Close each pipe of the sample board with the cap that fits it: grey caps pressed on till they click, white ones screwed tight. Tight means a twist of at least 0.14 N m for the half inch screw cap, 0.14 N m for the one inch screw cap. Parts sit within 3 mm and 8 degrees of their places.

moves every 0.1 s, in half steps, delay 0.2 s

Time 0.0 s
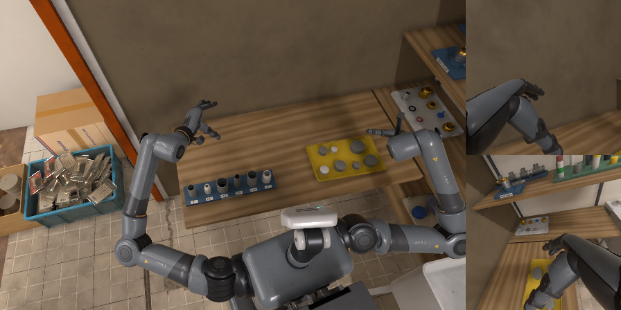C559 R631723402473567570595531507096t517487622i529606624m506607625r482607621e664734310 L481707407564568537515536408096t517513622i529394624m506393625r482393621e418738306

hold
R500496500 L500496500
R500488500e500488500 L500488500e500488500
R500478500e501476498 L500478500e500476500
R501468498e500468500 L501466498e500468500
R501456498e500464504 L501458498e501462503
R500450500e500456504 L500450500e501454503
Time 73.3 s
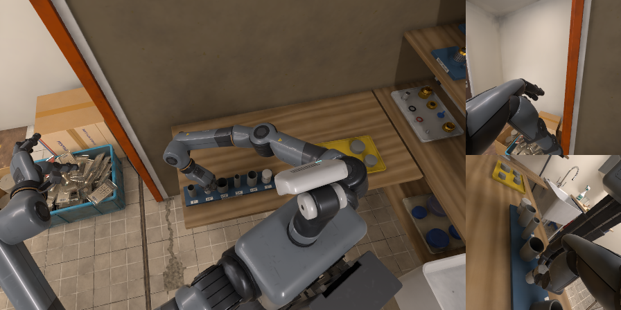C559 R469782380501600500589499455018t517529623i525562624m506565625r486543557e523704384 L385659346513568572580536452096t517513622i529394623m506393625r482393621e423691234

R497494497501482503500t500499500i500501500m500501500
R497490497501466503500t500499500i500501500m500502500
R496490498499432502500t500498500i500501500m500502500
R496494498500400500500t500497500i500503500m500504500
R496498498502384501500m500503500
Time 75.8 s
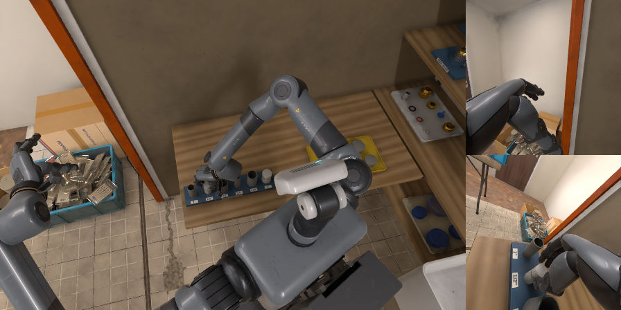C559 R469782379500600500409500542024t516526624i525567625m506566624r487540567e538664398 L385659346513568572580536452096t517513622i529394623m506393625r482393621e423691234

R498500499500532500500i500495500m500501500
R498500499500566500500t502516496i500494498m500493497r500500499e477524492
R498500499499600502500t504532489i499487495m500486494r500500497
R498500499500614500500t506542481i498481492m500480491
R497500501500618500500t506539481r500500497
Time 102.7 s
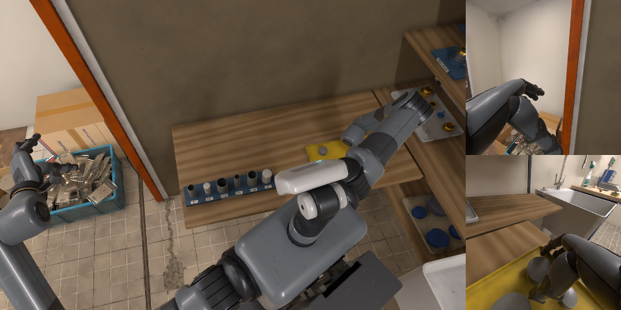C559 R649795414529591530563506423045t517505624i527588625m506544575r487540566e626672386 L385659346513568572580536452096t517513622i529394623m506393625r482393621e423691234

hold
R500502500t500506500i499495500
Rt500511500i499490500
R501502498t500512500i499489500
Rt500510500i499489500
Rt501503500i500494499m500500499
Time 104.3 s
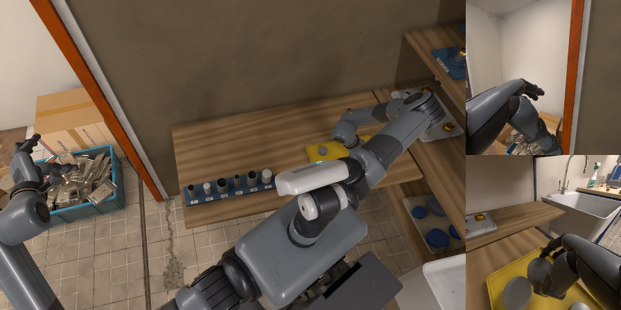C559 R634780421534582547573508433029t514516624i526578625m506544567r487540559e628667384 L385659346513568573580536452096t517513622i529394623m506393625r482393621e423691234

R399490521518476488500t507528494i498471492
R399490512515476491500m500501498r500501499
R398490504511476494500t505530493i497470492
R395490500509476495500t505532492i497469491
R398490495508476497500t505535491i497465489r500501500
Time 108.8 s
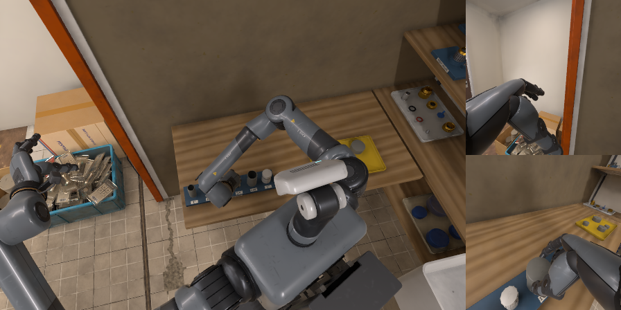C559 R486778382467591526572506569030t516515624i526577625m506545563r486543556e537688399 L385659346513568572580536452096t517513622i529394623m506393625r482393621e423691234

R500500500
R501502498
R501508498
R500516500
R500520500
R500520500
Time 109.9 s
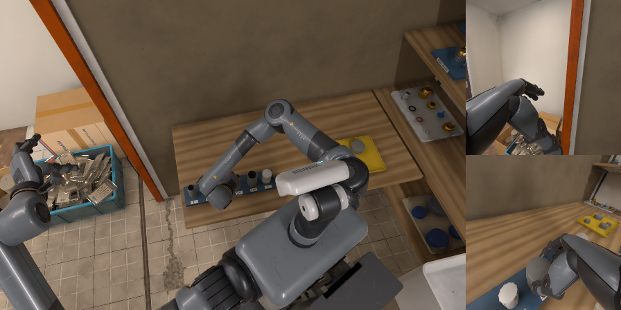C559 R486782381466590527572506569030t517515623i526578625m506545563r486543556e536691398 L386658345513567573580536452096t517513622i529394623m506393625r482393621e423691234

hold
R500516500
R500510500
R500504500
R498500499t504539488i497461486
R498494499t504538489i497462487
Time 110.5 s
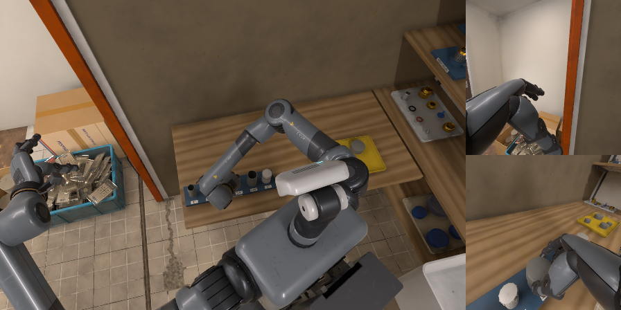C559 R486782382466590527572506569030t516515623i526577625m506545563r486543556e536691398 L385659346513568573580536452096t517513622i529394623m506393625r482393621e423691234

Rt505537489i497463487
R501496498t505536490i497464488
Rt505534491
Ri497465489
Rt504526495i498474493
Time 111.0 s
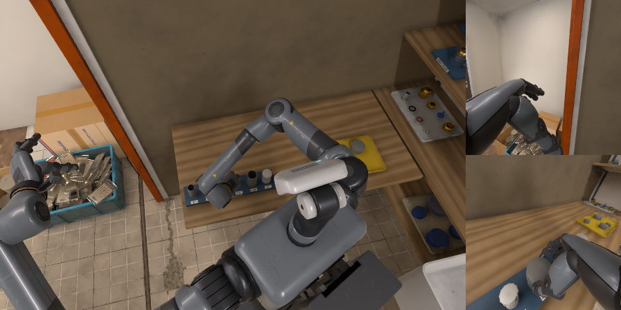C559 R486782382467591526572506569030t515515624i526578625m506545563r486543556e536691398 L385659346513568572580536452096t517513622i529394623m506393625r482393621e423691234

R501498498t501509499i499491499
R501500498t500499500i500501500
R501502498t500499500i500501500
Rt500498500i500501500
Rt500498500i500501500
R500500500t500494500i500504500m500499502r500499502
Rt501494500i501507500m500499506r500499505
R500496500t501497500i500505500r500499505
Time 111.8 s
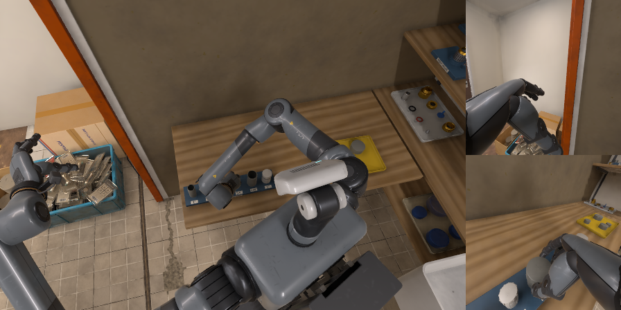C559 R486782381467591526572506569036t515511624i527582625m506545564r486543557e536691398 L385659346513568572580536452096t517513622i529394623m506393625r482393621e423691234

R500476500t501500500i500501500m500500506r500499505
R503454503t501501500i500497500m500500506r500499505
R522446519504508506500m500500505r500499504
R542452538510518511500
R560472557515526515500
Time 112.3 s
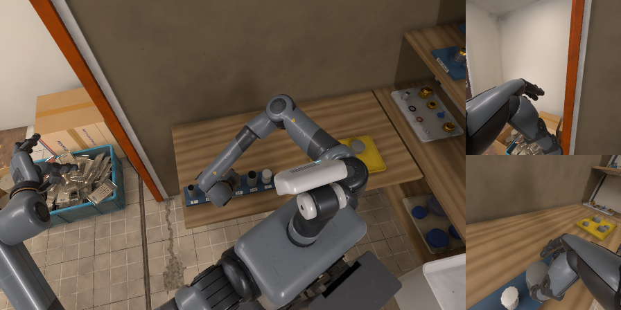C559 R487774383466590528573506568040t517508624i527584625m506544574r487541565e539685401 L385659346513568573580536452096t517513622i529394623m506393625r482393621e423691234

R569494567517528516500r500500501
R580508568517530516500
R583514560518530514500
R589514552515528511500
R593512543514526508500
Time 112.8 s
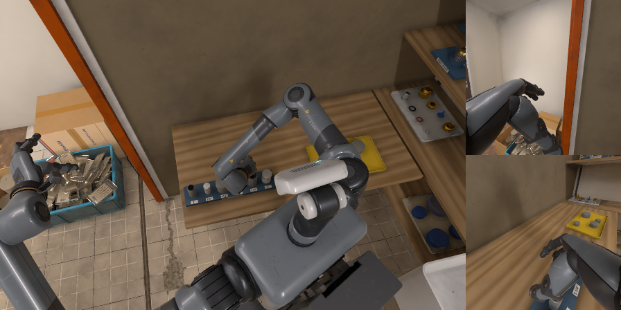C559 R508772402464578552588510546039t517508624i527584625m506544574r487541567e554682407 L385659346514568572580536452096t517513622i529394623m506393625r482393621e423691234

R595512537511524505500
R596512531509524504500
R597510527507522503500
R599510524505520502500
R600510520504520502500
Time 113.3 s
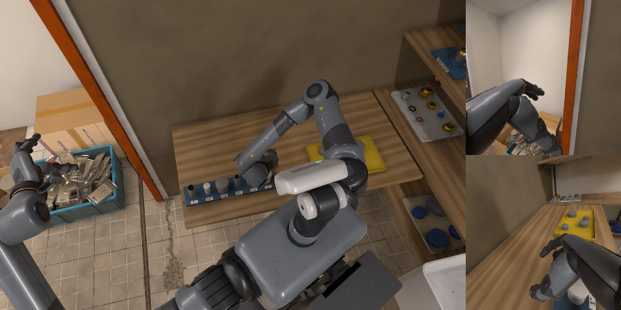C559 R532775411472571564595512529039t517508624i527584625m506544574r487541567e571682410 L385659346513568573580536452096t517513622i529394623m506393625r482393621e423691234

R601510518504520502500
R602510516502520501500
R600508515502520501500
R601508514502518501500
R603510510500520500500
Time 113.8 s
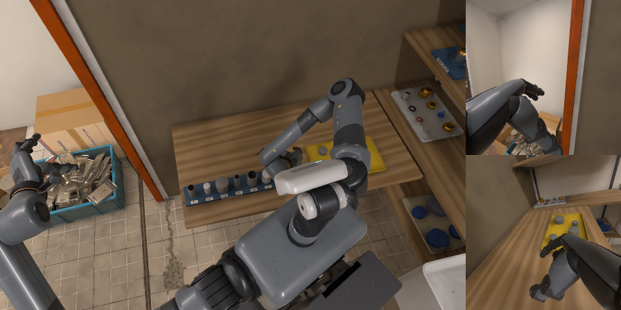C559 R559777416483569570598513512039t517508624i527584625m506544574r487541567e590679408 L385659346513568573580536452096t517513622i529394623m506393625r482393621e423691234

R602510507500520500500
R601508503500520500500
R602508496497522501500e555482469
R600510491496522500500
R596510485494524499500
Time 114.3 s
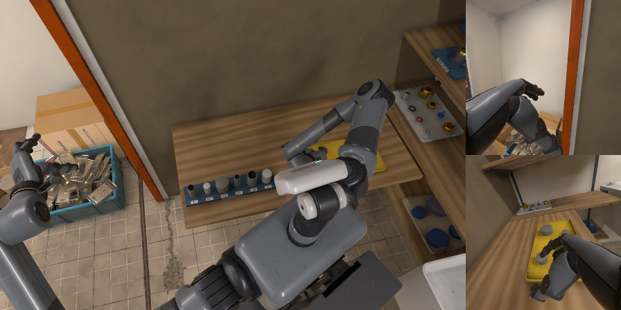C559 R587780418496569572599514493039t517508624i527584625m506544574r487541567e608674401 L385659346514568573580536452096t517513622i529394623m506393625r482393621e423691234

R597510477491524500500e565486452
R595508467488524501500e565484446
R593508458486524503500e557482444
R590510454485526504500
R585510454487524505500
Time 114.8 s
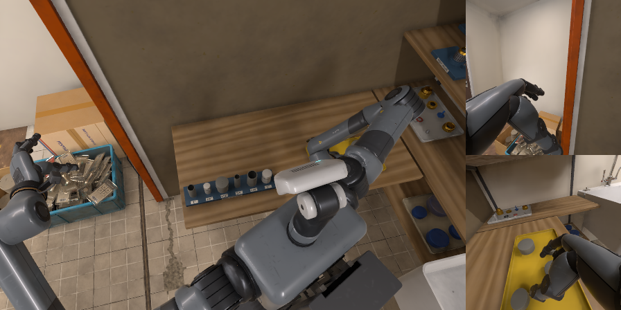C559 R614783411510576564594513470039t517508624i527584625m506544574r487541567e624670388 L385659346513568572580536452096t517513622i529394623m506393625r482393621e423691234

R573508462488522503500
R559504469490518502500
R532502481
hold
R500500500
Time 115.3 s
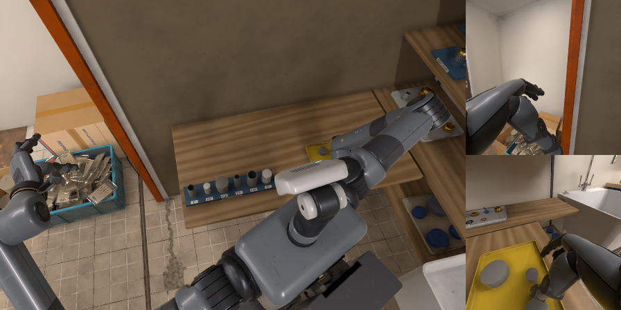C559 R632785402518582555587512453039t517508624i527584625m506544574r487541567e631665378 L385659346513568573580536452096t517513622i529394623m506393625r482393621e423691234

hold
R500502504t500501500i500498500
R507512518t500507500i500496500
R512522533t500509500i500495500
R511534531t500503500i500495500
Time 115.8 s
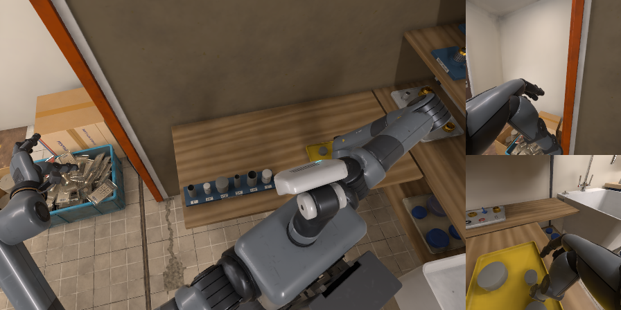C559 R632786403519582555587512453036t517510624i527582625m506544574r487541567e631666379 L385659346513568573580536452096t517513622i529394623m506393625r482393621e423691234

R506540520497500501500t500502500i499495500
R503540508t500502500
R500534500t500499500i500499500
R499520497t500506500i499492499m500500499r500500499
Rt500502500i500499500m500500501r500499500
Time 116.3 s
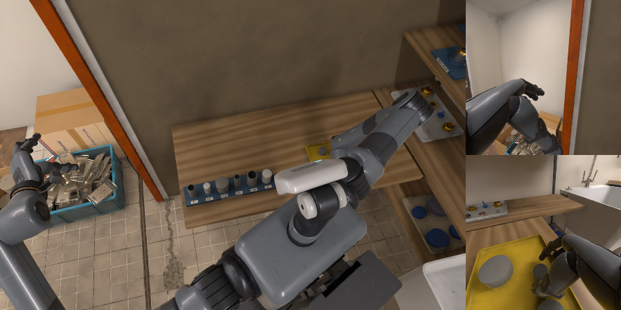C559 R634796408518582554587512453028t517516624i526576625m506544574r487541567e625673388 L385659346513568572580536452096t517513622i529394623m506393625r482393621e423691234

R500500500t500501500i500501500m500500501
hold
Rt500502500i500497500
R500502500t500509500i499490500r500501500
Rt500512500i499488500
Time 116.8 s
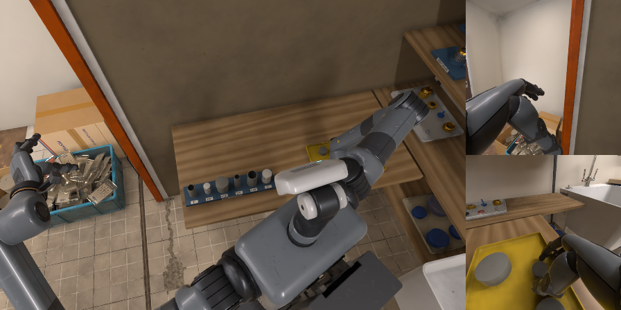C559 R634796408518582554587512453024t517518624i526574625m506544575r487540567e625673388 L385659346513568572580536452096t517513622i529394623m506393625r482393621e423691234

Rt500511500i499494500
Rt501507498i499492497m500500499
Rt503523492i498476490m500500497r500500497
Rt505537484i497463481
Rt506541482i497462480m500500497r500500497
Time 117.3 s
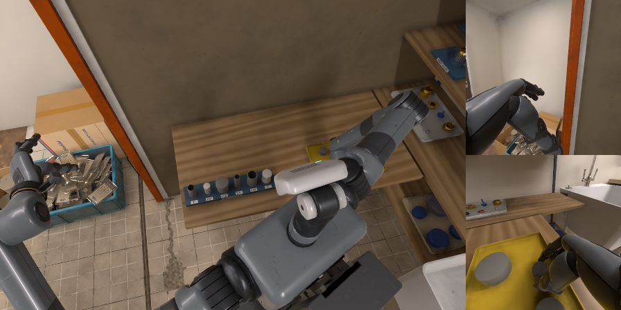C559 R634797408518582554587512453015t515524623i525566625m506544573r487541565e625674388 L385659346513568572580536452096t517513622i529394623m506393625r482393621e423691234

Rt508541482i497460479m500500497r500500497
R501488498i497460478m500500497r500500497
R501466498m500500497r500500497
R487448505505496498500t511537484i497462480m500500497r500500497
R463440514511486496500t511530489i497468485m500500497
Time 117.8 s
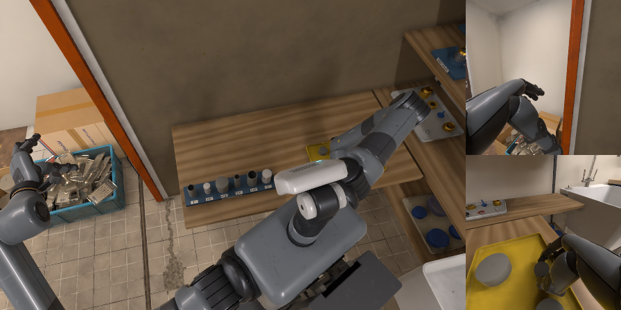C559 R634793408518582554587512453012t511527623i525566625m506544569r487541561e627671386 L385659346513568572580535452096t517513622i529394623m506393625r482393621e423691234

R438448523517476496500t512534487i497465483m500500497r500501497
R419464530522468494500t512538483i497461479m500500497
R408476532524466495500t511540482i497460478
R404482526520466498500m500501498r500501499
R402486519518466499500
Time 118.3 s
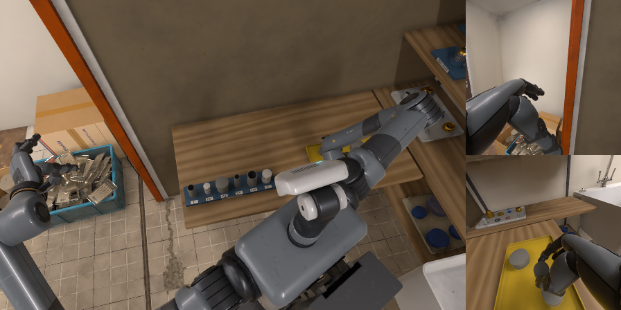C559 R614781415505571570597514479013t513526623i525566625m506544564r487542557e627669385 L385659346513568572580536452096t517513622i529394623m506393625r482393621e423691234

R402486510515468500500t512540482
R399486502511468500500
R399486497506470501500t511534486i497464482r500501499
R400488494504472502500t511528490i498470487
R401488492502474501500t510521494i498477492m500500499
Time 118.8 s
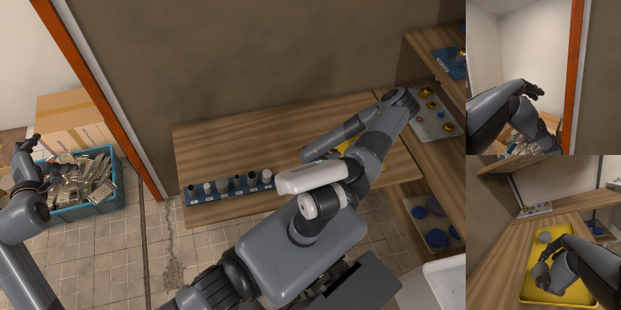C559 R589777416485564575599516507013t514526623i525566625m506545563r486543556e618675394 L385659346513568572580536452096t517513622i529394623m506393625r482393621e423691234

R403486488502474501500t508519495i498479493
R402486485500472500500e444518532
R401486481498472499500t503520494m500500501r500500501
R400486478496472498500
R403486473495472498500e424500530 Le501500498
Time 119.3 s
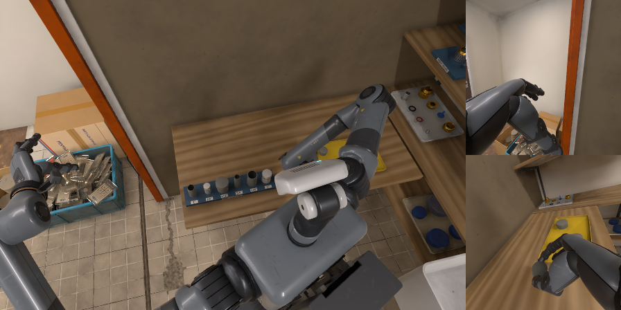C559 R561773412466564569594516531016t519524624i525567625m506545562r486543556e604680403 L385659346513568572580536452096t517513622i529394623m506393625r482393621e423691234

R404484469493470497500e404484530
R407482464490470493500e398476523
R413482455487470490500e407476514
R416482448486468487500e421484507
R419482445485468485500e429488502
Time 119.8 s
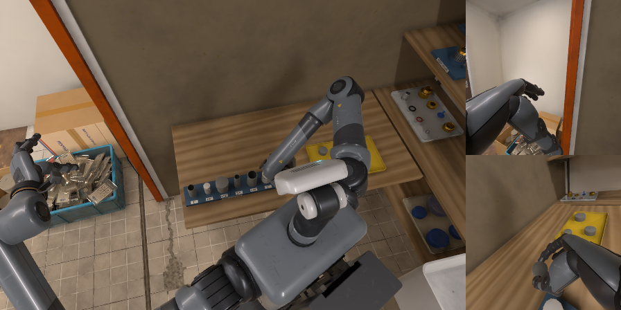C559 R536769402453571552583514554016t518524623i525567625m506545563r486543556e580677409 L385659346513568572580535452096t517513622i529394623m506393625r482393621e423691234

R427484446487470485500t503523494i498477492
R439486454488476488500t502522494i498478492
R459492469491484492500t502520495i498479493
R481496488497492497500
Rt504521495
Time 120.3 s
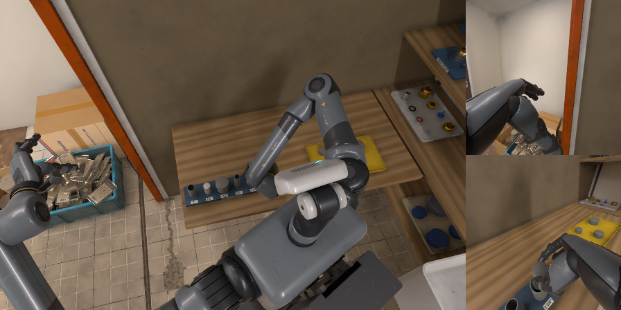C559 R518766388453582532569512571015t517524623i525566625m506545563r486543556e565675409 L385659346513568572580536452096t517513622i529394623m506393625r482393621e423691234

Ri498480493
hold
hold
R477502497
R453504493
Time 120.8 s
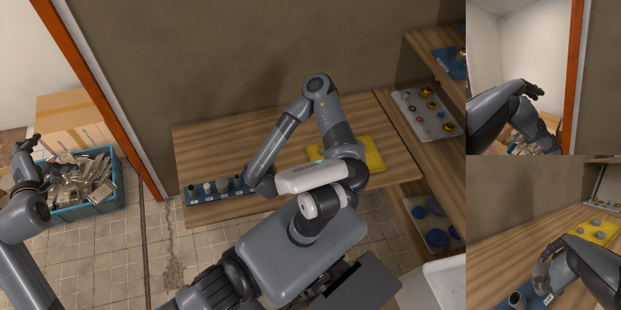C559 R518765388452582532568512572016t517524624i525566625m506545563r486543556e565675409 L385659346513568572580536452096t517513622i529394623m506393625r482393621e423691234

R439506491498500499500
R433508488
R449516491
R469526495
R487526499t504521494
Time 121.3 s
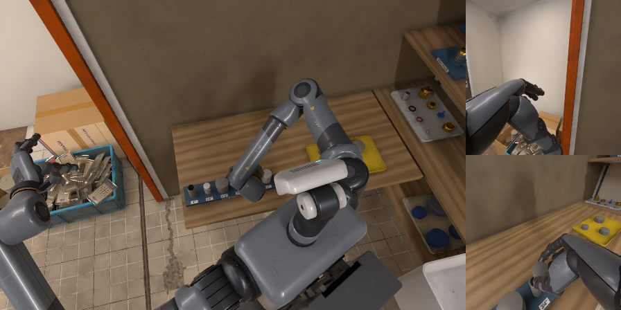C559 R503768385453582532569512572016t517524624i525566625m506545563r486543556e553680407 L385659346513568572580535452096t517513622i529394623m506393625r482393621e423691234

R498522499
R502518501
R500516500
R500510500
R500504500
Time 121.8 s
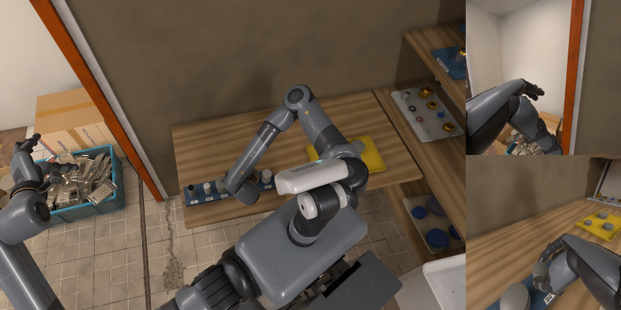C559 R501774385452582531568512572015t517524624i525566625m506545563r486543556e551684406 L385659346513568572580536452096t517513622i529394623m506393625r482393621e423691234

hold
hold
R500506500
R500512500
R500514500
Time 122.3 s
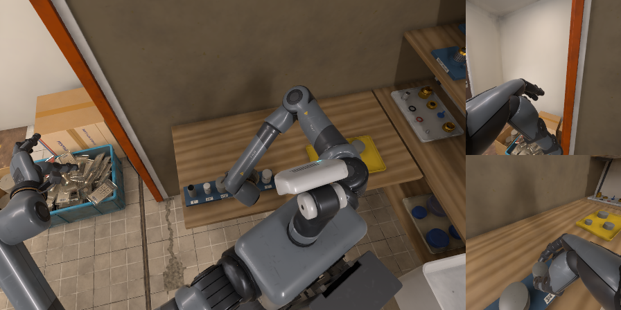C559 R501775385452582531568512572015t517524624i525566625m506545563r486543556e551685406 L385659346513568572580536452096t517513622i529394623m506393625r482393621e423691234

R500514500
R500516500t504523494i498478492
R500520500t504527491i498474489
R500518500t504531489i498470487
Rt504535486i498467484
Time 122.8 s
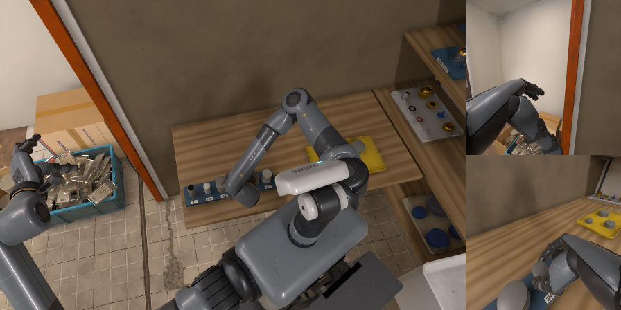C559 R501777385452582532568512572015t518524623i525566625m506545563r486543556e550687405 L385659345513567573580536452096t517513622i529394623m506393625r482393621e423691234

Rt504539484i497464482
Rt505542481i497461478
hold
R503514497
hold
hold
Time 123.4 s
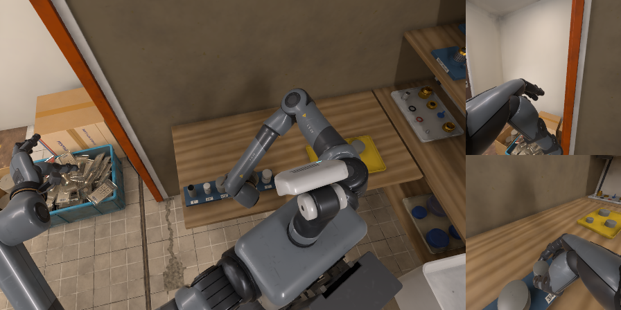C559 R501778386452581532569512572014t518525623i525565624m506545563r486543556e550687405 L385659346513567573580536452096t517513622i529394623m506393625r482393621e423691234

R505514498 L500500504
hold
hold
R505508498
R506502496
R506498496
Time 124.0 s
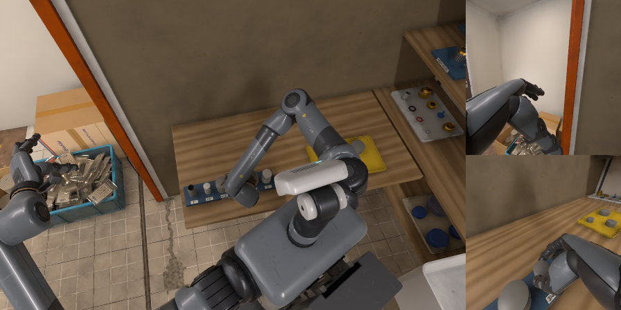C559 R501778386452581532568512572013t518525623i525565624m506545563r486543556e550687405 L385659346513567573580536452096t517513622i529394623m506393625r482393621e423691234

R506494496
R506494496
hold
hold
R506498496t503522493i498479492
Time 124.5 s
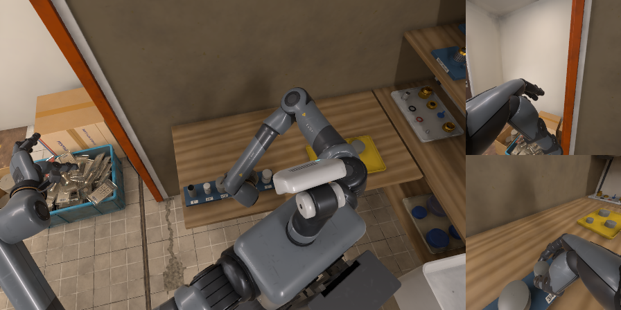C559 R501777386452582531569512572013t516525623i525565624m506545563r486543556e550687405 L385659346514568572580535452096t517513622i529394623m506393625r482393621e423691234

R506502496t501500500i500499500
Rt500499500i500501500
Rt500499500i500501500 L502498496
Rt500499500i500501500 L501500498
Rt500499500i500502500
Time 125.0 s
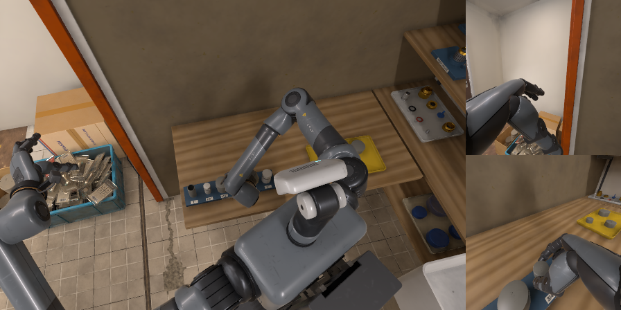C559 R501778386452582532568512572018t517522624i525568625m506545563r486543556e550687405 L385659346513568572580536452096t517513622i529394623m506393625r482393621e423691234

Rt500495500i501506500m500499504r500498504
Ri501507500m500498507r500499505
Rt500498500i500503500m500498507r500499505
R500488500t500497500i500504500m500500506r500499505
R500466500t500492500i501508500m500501505r500499504
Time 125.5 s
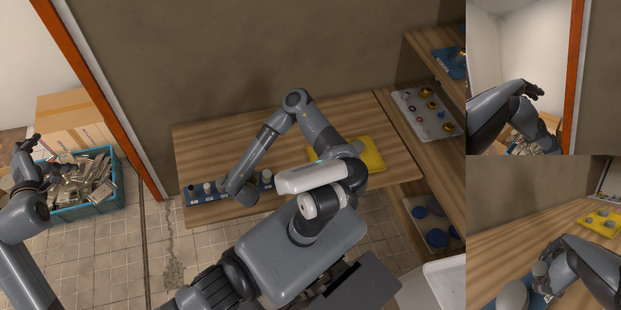C559 R502778385452582531568512572025t516518624i526574625m506543569r487542561e550687405 L385659346513568572580536452096t517513622i529394623m506393625r482393621e423691234

R514450502503506503500t500492500i501509500r500499504
R540448502506516507500
R567464505510526511500e518478508
R586490507515534515500e500484500
R594510509518538514500e480490496
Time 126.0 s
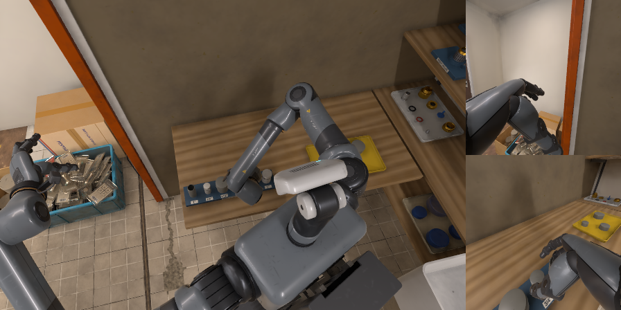C559 R507767386452579537573513567037t516510624i527583625m506544575r487540566e555680407 L385659346514568573580536452096t517513622i529394623m506393625r482393621e423691234

R596518509517540512500e469492491
R596520509516542509500e483506495
R598520510513542506500e514522504
R597520512510542502500
R598520515506542501500
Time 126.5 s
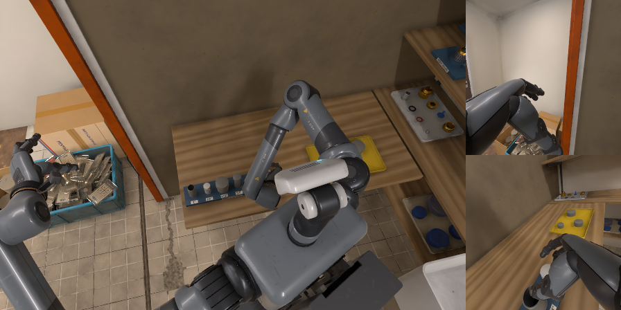C559 R533770389462567564591515539038t516509624i527584625m506544575r487541567e553680407 L385659346513568573580535452096t517513622i529394623m506393625r482393621e423691234

R599520513504540500500
R596518511503540499500
R595518513499540497500
R595518513496540498500
R594518515494540499500e595488498
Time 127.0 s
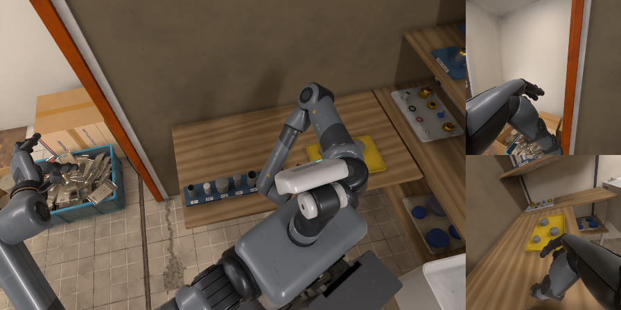C559 R560774394488563577599514503038t516509624i527584625m506544575r487541567e569684409 L385659346513568572580536452096t517513622i529394623m506393625r482393621e423691234

R594516515489540500500
R596516516487540501500
R596516516484540502500e615474467
R596516516481538505500e628472451
R595512517480538506500e617468442
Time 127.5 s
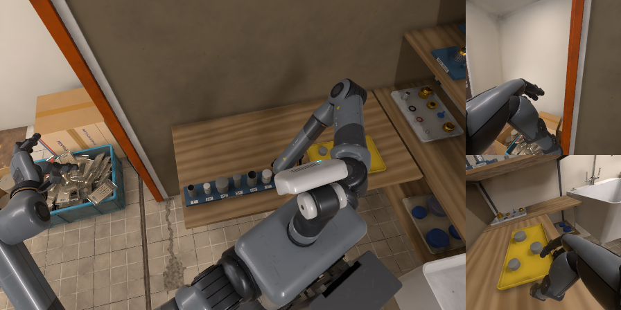C559 R587779398517570570593512466038t516509624i527584625m506544575r487541567e597678406 L385659346513568572580536452096t517513622i529394623m506393625r482393621e423691234

R589512517481536509500
R574510515483530508500
R548506510489518506500
R520502504497508503500
hold
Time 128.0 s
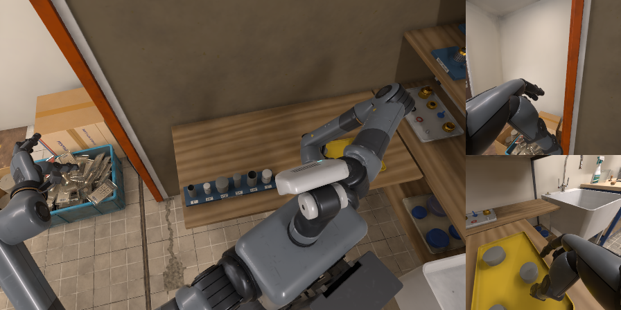C559 R610783401531581549577509436038t516509624i527584625m506544575r487541567e619671393 L385659346513568573580536452096t517513622i529394623m506393625r482393621e423691234

R500500500500500500500
hold
hold
hold
R511510516
